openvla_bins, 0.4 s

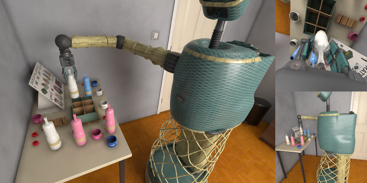R -457 -101 969, -6 84 53, -91 18 -39, 49. Base. Camera 737, 5 -84 -54

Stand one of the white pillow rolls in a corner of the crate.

133 134 129 128 129 129 90 128 128 128
